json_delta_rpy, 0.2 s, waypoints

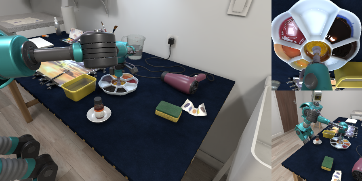R 509 -248 18, 0 0 -100, -94 -34 0, 0. Camera 24 -730 454, 65 50 -57, 63 -78 3

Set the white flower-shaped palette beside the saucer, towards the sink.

{"arm": {"position": {"x": -7.7, "y": -35.6, "z": 15.3}, "rotation": {"roll": 0.0, "pitch": -0.1, "yaw": 0.0}}}
